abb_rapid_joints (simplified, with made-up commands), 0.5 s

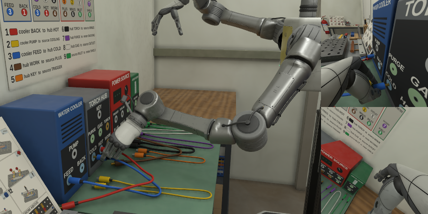R joints 95 42 -50 89 -113 100 -120, 636 -32 451, 0 0 -100, 100 0 0, 104, tips 9 -10 133, 25 112 135, 7 113 135, -11 113 131. L joints 27 40 -23 84 1 -81 126, 734 508 68, 58 -2 -82, 0 -100 3, 4, tips 16 -37 134, 17 -64 136, 7 -49 68, -11 -47 60. Torso joints 739. Base. Camera 339 1410 507, 21 -94 -27, -97 -22 0
T_ROB_R: MoveAbsJ [95.1,42.2,-49.9,89.1,-113.2,100.5,-119.8], v10, fine, tool0;
T_ROB_R: g_MoveTo 103.7;
T_ROB_R: Set_thumb [8.8,-10.0,133.1];
T_ROB_R: Set_index [24.9,112.2,134.9];
T_ROB_R: Set_middle [6.5,112.7,135.3];
T_ROB_R: Set_ring [-11.4,113.1,131.4];
T_ROB_L: MoveAbsJ [27.1,39.9,-23.4,83.7,0.5,-80.7,125.7], v10, fine, tool0;
T_ROB_L: g_MoveTo 3.9;
T_ROB_L: Set_thumb [16.3,-36.7,134.0];
T_ROB_L: Set_index [16.8,-64.3,135.9];
T_ROB_L: Set_middle [7.3,-49.2,67.6];
T_ROB_L: Set_ring [-10.8,-47.0,60.3];
Set_torso [739.5];
Set_base [0.0,0.0,0.0];

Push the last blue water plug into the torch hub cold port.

T_ROB_R: MoveAbsJ [95.1,42.2,-49.9,89.0,-113.2,100.5,-119.8], v10, fine, tool0;
T_ROB_L: MoveAbsJ [27.8,39.6,-23.6,82.5,0.4,-80.3,125.7], v10, fine, tool0;
T_ROB_L: g_MoveTo 0.0;
T_ROB_L: Set_thumb [18.3,-60.6,125.0];
T_ROB_L: Set_index [20.8,-40.2,125.9];
T_ROB_L: Set_middle [7.3,-49.3,67.8];
T_ROB_L: Set_ring [-10.7,-47.0,60.3];
Set_base [0.1,0.1,0.0];
